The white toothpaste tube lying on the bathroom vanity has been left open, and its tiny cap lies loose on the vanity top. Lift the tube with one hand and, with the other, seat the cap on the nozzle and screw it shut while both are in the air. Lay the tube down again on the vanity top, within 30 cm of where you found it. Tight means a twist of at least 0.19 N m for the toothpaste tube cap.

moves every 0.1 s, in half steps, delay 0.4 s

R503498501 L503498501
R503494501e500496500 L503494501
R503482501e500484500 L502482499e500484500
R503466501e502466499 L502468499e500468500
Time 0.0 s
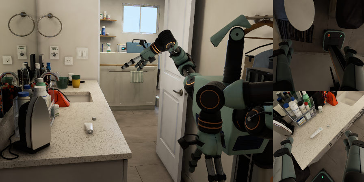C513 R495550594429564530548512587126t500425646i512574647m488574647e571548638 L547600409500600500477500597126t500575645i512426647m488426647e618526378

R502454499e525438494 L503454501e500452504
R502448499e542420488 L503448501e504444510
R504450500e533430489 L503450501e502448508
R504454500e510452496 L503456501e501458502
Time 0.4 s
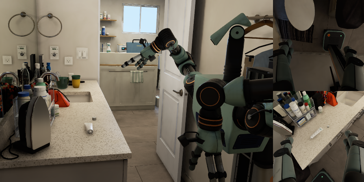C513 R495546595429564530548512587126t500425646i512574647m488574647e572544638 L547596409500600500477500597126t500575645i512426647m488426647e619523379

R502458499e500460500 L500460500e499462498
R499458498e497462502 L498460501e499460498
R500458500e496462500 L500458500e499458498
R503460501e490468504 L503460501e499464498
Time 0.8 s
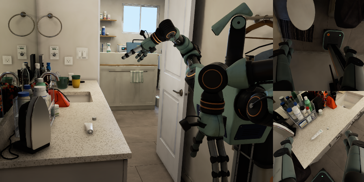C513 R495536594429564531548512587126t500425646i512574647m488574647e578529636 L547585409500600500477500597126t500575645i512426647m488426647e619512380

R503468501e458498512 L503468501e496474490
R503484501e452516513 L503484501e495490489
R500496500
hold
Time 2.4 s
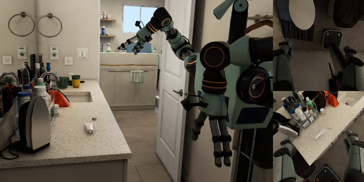C513 R487530595435573522550519584126t500425646i512574647m488574647e562529639 L547575409500600500477500597126t500575645i512426647m488426647e618501379

R450606510470512467500e447576483
R460608508474514469500
R473604505479514470500
R487594501483510473500
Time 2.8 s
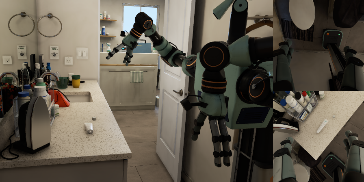C513 R474547597453588508560525575126t500425646i512574647m488574647e548542637 L547575409500600500477500597126t500575645i512426647m488426647e618501379

R493582500485508476500
R498556501491506485500
R502530499495504491500
R504506500
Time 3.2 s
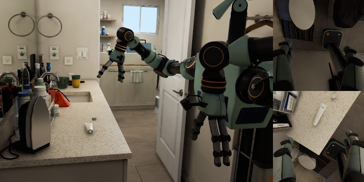C513 R467571598475597495573522565126t500425646i512574647m488574647e540557632 L547575410500600500477500597126t500575645i512426647m488426647e619501378

hold
hold
hold
hold
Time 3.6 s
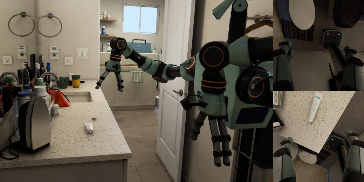C513 R466579598483598491577519561126t500425646i512574647m488574647e539562631 L547575410500600500477500597126t500575645i512426647m488426647e619501378

hold
R504496500
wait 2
R489520502500506500500t500501500i500499500m500499500
R473546505497510499500t500510500i500490500m500490500
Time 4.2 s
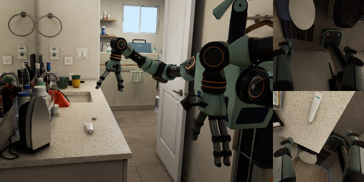C513 R466579598483598491576519562126t500425646i512574647m488574647e539562631 L547575409500600500477500597126t500575645i512426647m488426647e619501379

R457568506494516499500t500512500i500488500m500488500 L502500499
R448580506494520499500t500511499i500489499m500489499
R445586503496522498500t500508499i500490499m500490499
R446586500500524496500t500506500i500489500m500489500
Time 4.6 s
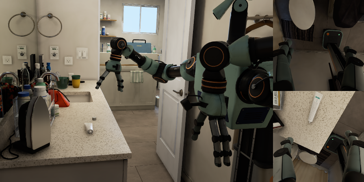C513 R465582598483598491578519559126t500426646i512573647m488573647e538566629 L547575409500600500477500597126t500575645i512426647m488426647e619501379

R447590495503526493500t500506500i500488500m500488500
R453588489504526491500t500506500i500487500m500487500
R461588482508526486500t500507500i500488500m500488500
R467582478510524482500t500508500i500488500m500488500
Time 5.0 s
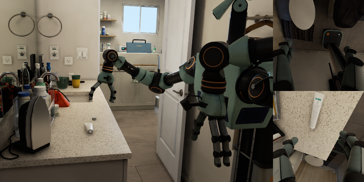C513 R453600599484598489587519546100t500440645i512557646m488557646e531581617 L547575409500600500477500597126t500575645i512426647m488426647e619502378

R479562478509518485500t500509500i500489500m500489500
R491540482509512488500t500509500i500495500m500495500
R498516492506506494500t500509500i500495500m500495500
R502504499t500509500
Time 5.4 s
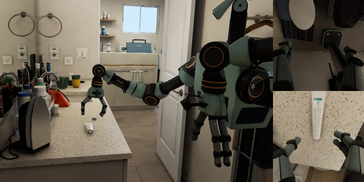C513 R443620596492600495595509529078t500447646i512543647m488543647e521590599 L547575409500600500477500597126t500575645i512426647m488426647e619502378

Rt500503500i500497500m500497500
Rt500513498i500488498m500488498
R502500499t500505500i500498500m500498500
R502518499t500505500
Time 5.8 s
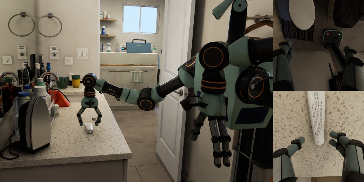C513 R441628593500600500598500522059t500458646i512535647m488535647e518591592 L547575409500600500477500597126t500575645i512426647m488426647e619502378

R504536500
R506538501
R503530501
R503516501
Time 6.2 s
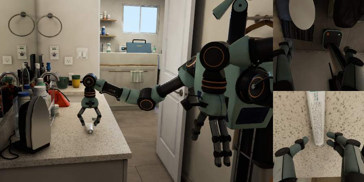C513 R441629593500600500598500522044t500467645i512528646m488528646e518592592 L547575409500600500477500597126t500575645i512426647m488426647e619502378

hold
hold
Rt500504500i500496500m500496500
Rt500505500i500495500m500495500
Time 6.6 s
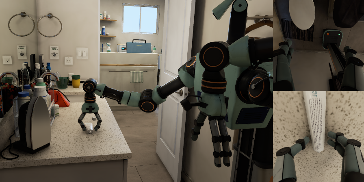C513 R441636593500600500598500522046t500468645i512531647m488531647e519594591 L547575409500600500477500597126t500575645i512426647m488426647e619502378

Ri500495500
Rt500505500i500495500m500495500
Rt500505500i500495500m500495500
Ri500495500m500495500
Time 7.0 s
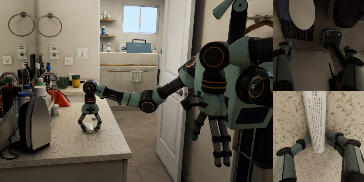C513 R441636594500600500598500522041t500471645i512528647m488529647e520594591 L547575409500600500477500597126t500575645i512426647m488426647e619502378

Rt500499500i500499500m500495500
Rt500503499i500498499m500498499
Rt500510497i500494498m500495498
Rt500516495i500490497m500491497
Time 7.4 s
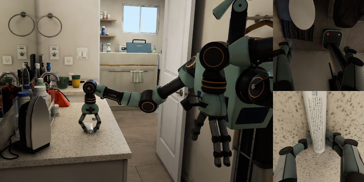C513 R441636594500600500598500522032t500475646i512524647m488524647e520594591 L547575409500600500477500597126t500575645i512426647m488426647e619502378

R502494499t500516495i500489497m500490497
R502478499i500488497m500489497
R503460501
R503456501
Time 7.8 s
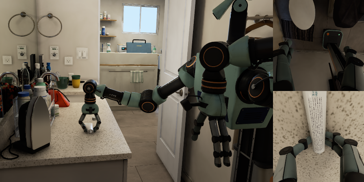C513 R441637594500600500598500522030t500476645i512524646m488523646e520594591 L547575409500600500477500597126t500575645i512426647m488426647e619502378

R502460499
R503474501
hold
hold
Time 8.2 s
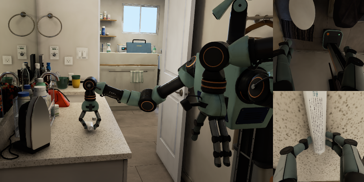C513 R441630593500600500597500522029t500477645i512524647m488523646e519592592 L547575409500600500477500597126t500575645i512426647m488426647e619502378

hold
hold
L500498500501500502500
L493496497505502504500
L485494495510504505500
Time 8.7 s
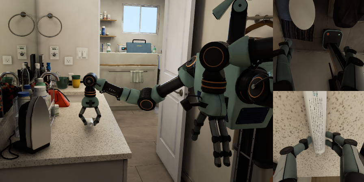C513 R441627594500600500598500522029t500477645i512524647m488523646e518591592 L547575409500600500477500597126t500575645i512426647m488426647e619502378

L481492493513504506500
L476492491516504507500
L470490490518506510500
L468490489521508511500
L468492487523508511500
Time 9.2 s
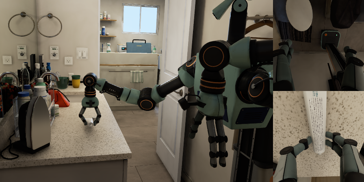C513 R441627594500600500598500522029t500477645i512524647m488523646e518591592 L543574409497600507480493598126t500575645i512426647m488426647e618508374

L468496487525508510500
L467500485526508512500
L468502487526508512500
L469506488528510511500e479588489
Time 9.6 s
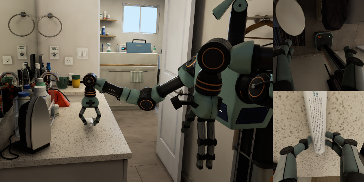C513 R441627594500600500598500522029t500477645i512524647m488523646e518591592 L535572407490597523486476596126t500575645i512426647m488426647e617522369

L475508490526510512500e472588493
L475510494525510510500e476586499
L479512496524508509500e474576504
L482514497521508508500
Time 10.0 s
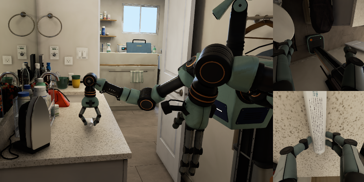C513 R441627593500600500598500522029t500477645i512524647m488523646e518591592 L527572404485589543495456589126t500575645i512426647m488426647e612540365

L486516499519508507500
L489510502516506507500
L492508502512504504500
L497506502507502503500
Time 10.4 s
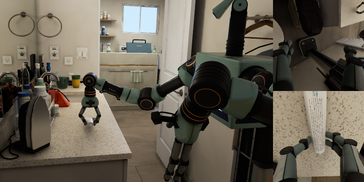C513 R441627593500600500598500522029t500477645i512524647m488523646e518591592 L522575403482578560505440580126t500575645i512426647m488426647e607557366

hold
L504498502501500502500
L504498502
L504498500500500500500
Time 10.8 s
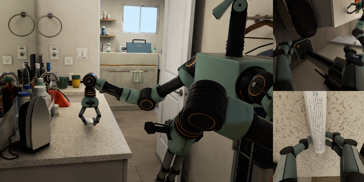C513 R441627593500600500598500522029t500477645i512524647m488523646e518591593 L519577404482571568510433573126t500575645i512426647m488426647e604564367

hold
R499492494496498500500 L500500504503500501500t500492500i500508500m500508500
R496480482489498505500 L496506509508502502500t500488500i500512500m500512500
R493468466481496507500 L491510512517504504500t500489500i500511500m500511500
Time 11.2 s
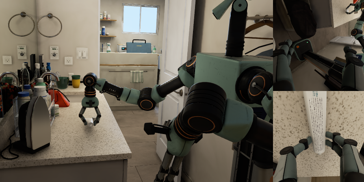C513 R441627593500600500598500522029t500477645i512524647m488523646e518591593 L519577404481571568510432573126t500575645i512426647m488426647e604564367

R493458450473494510500 L484512517525504506500t500491500i500511500m500511500
R494452438466492509500 L480514522528504507500t500493500i500511500m500511500
R501454433465492508500 L480516522529506508500t500494500i500511500m500511500
R505456431465490505500 L480516524530506507500t500494500i500511500m500511500
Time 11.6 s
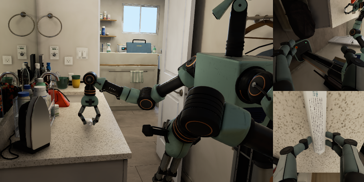C513 R440624589497600492597505524029t500477645i512524647m488523646e518590593 L517578405481566573512428568110t500564646i512437647m488437647e602568368

R509460431466490502500 L480516524530504507500t500494500i500511500m500511500
R512460429465490500500 L480516524530504507500t500493500i500511500m500511500
R516462431464488499500 L480516524529504508500t500492500i500511500m500511500
R519462432463488497500 L481516526529504508500t500491500i500512500m500512500
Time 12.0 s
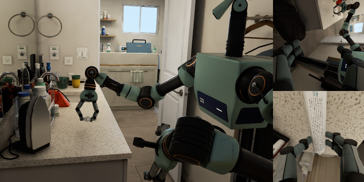C513 R439614574493594467595516527029t500477645i512524647m488523646e517589594 L512582410482547586519415550089t500556646i512450647m488450647e597581374

R523464431464488494500 L480516529530504507500t500491500i500512500m500512500
R526466435465488493500 L480516529530502507500t500491500i500506500m500506500
R526466439467488492500 L482516528529502508500t500491500i500506500m500506500
R527466441467486492500i500487496 L483516529528502507500t500489500
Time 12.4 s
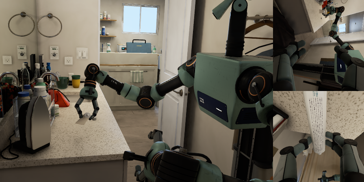C513 R442606558498582443593523530029t500477645i512524647m488523646e517589594 L507585416483525595526408529067t500547646i512463647m488463647e591592381

R529466440467486492500 L481514530529502505500t500497499i500503499m500503499
R530468442468488489500 L481514533530502507500t500487497i500512497m500512497
R531468443468486489500 L482516535530502507500t500494500i500501500m500501500
R532468445468486489500 L482516535530502507500t500489498i500507499m500507499
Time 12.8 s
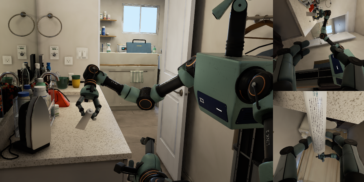C513 R448598543509565425591526533029t500477645i512524647m488523646e517591591 L502588422484502599531405507048t500536646i512471647m488471647e586601391

R531468448467488488500 L482514535530502507500t500500501i500495501m500495501
R532470450468486487500 L483514537529500505500
R531472451469486488500 L484512538529500505500
R531472451468486487500 L485512540530500507500
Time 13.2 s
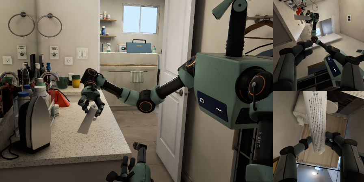C513 R455591530521544413590527535029t500477645i512524647m488523646e517594586 L498592429486478596536408484033t500526645i512477646m488477646e580608402

R532474452468488487500 L485512540529500505500t500501500
R531474451468488487500 L484512543529500505500
R531476451468488487500 L487510543529500505500
R531478451468488487500 L487510543529498505500
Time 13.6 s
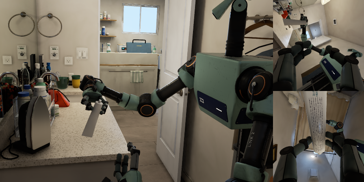C513 R461584519534519408589526538029t500477645i512524646m488523646e517597579 L493594438488456589540416463037t500527645i512473646m488473646e575613414

R531478451470488486500 L487510541526498505500
R531478448470488486500 L490506537523498502500
R532482445469488484500 L493504528517498501500
R534482444469490484500 L499502517513500502500
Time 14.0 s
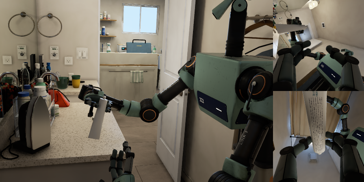C513 R468579508543493410588526540029t500477645i512523646m488523646e520602571 L490597447490436576543428446038t500528645i512473646m488473646e569615426

R534482441469492484500
R533482440469492484500 L504498502
R533484440471492483500 L503498501
R530484446474494485500
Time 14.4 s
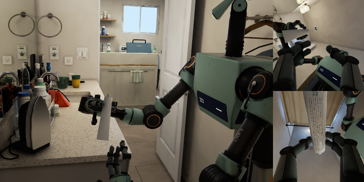C513 R473575498548471417587525541029t500477645i512523646m488523646e523605562 L487598452490426567545437437038t500528645i512473646m488473646e566615432

R526488458481496488500
R516492473489496493500
R510494489493498497500
hold
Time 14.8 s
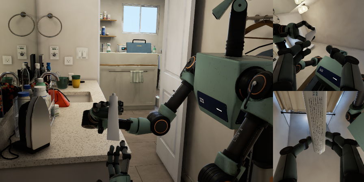C513 R480571485547447429588523541029t500477645i512523646m488523646e529609548 L488598453491425566545438436038t500528645i512473646m488473646e566615433

hold
hold
hold
hold
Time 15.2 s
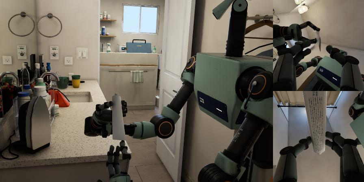C513 R483569480546439435588523541029t500477645i512523646m488523646e533610541 L487598453491425566545438436038t500528645i512473646m488473646e566615433

L506496501
hold
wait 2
L501480516501502497500t500499500
L499462533502506496500t500493498i500505499m500505499
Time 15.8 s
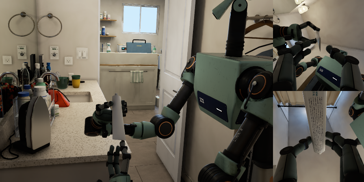C513 R483569480546439435588523541029t500477645i512523646m488523646e533610541 L488598453491425566545438436038t500528645i512473646m488473646e566615433

L498452546504506495500t500497500i500503500m500503500
L496450547502504496500t500494498i500505499m500505499
L497452542t500487496i500511497m500511497
L498460532t500502501i500500501m500500501
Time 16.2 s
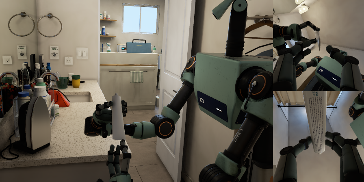C513 R483569480546440435588523541029t500477645i512523646m488523646e533610541 L487595455491425566543438435037t500528645i512473646m488473646e567616436

L499468524
L500476519t500508503
R503498501 L502486511
hold
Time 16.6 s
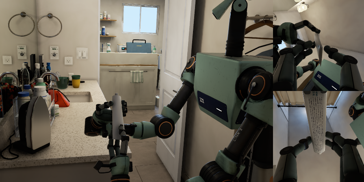C513 R483569481546439435588523541029t500477645i512523646m488523646e533610541 L486585464491424565540438433019t500517643i512481645m488481645e569617443

hold
hold
L503498501t500495500i500506500m500506500
hold
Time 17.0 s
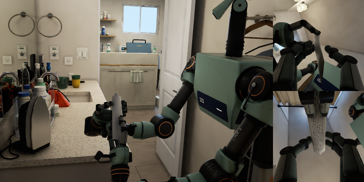C513 R483569480546439435588523541029t500477645i512523646m488523646e533610541 L486581467491424565540438433031t500525646i512477647m488477647e569617445

Lt500495500i500506500m500506500
Lt500495500i500506500m500506500
Lt500495500i500506500m500506500
Lt500495500i500506500m500506500
Lt500495500i500506500m500506500
Lt500495500i500506500m500506500
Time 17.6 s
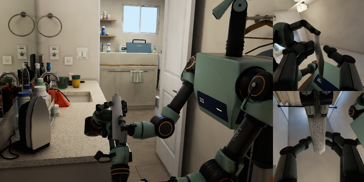C513 R483569481546439435588523541029t500477645i512523646m488523646e533610541 L486581468491424565540438433020t500520646i512482647m488482647e569617445

Lt500494498i500505498m500505498
Lt500481491i500515493m500514493
Lt500470482i500523487m500523487
Lt500468479i500526485m500526485
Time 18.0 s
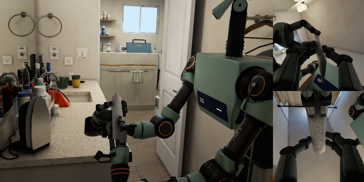C513 R483569481546439435588523541029t500477645i512523646m488523646e533610541 L486581468491424565540438433009t500515646i512488648m488489648e569617445

Lt500468480i500527486m500526486
Lt500468480
hold
hold
Rt500507498i500493498m500494498
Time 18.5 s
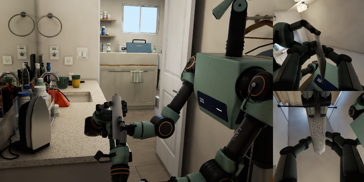C513 R483569480546439435588523541029t500476645i512523646m488523646e533610541 L486581468491424565540438433006t500513645i512490647m488490646e569617445

Rt500499500i500499500m500499500
Rt500499500i500502500m500502500
Rt500498500i500503500m500503500
Rt500497500i500504500m500504500
Rt500494500i500505500m500506500
hold
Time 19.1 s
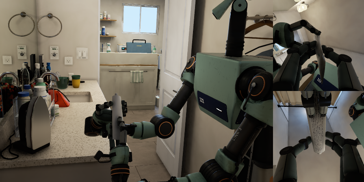C513 R483569480546439435588523541032t500475645i512524647m488523646e533610541 L486581468491424565540438433006t500512645i512490647m488490646e569617445

Ri500503500
hold
hold
R495508510
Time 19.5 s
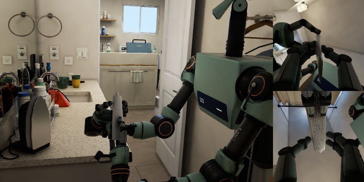C513 R483569481546439435588523541041t500470645i512529647m488528647e533610541 L486581467491424565540438433006t500512645i512489647m488490646e569617445

R484524527
R473536545503504505500
R471542556507510515500
R473542559511516521500
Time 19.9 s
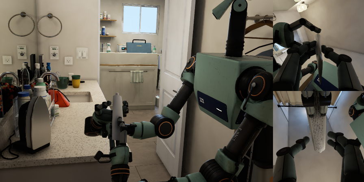C513 R482570481546439435588523541045t500468645i512531647m488531647e532609541 L486581467491424565540438433006t500512645i512489647m488490646e569617445

R480536555514520527500
R483528548513520529500
R483526545514518531500
R485526544516516530500
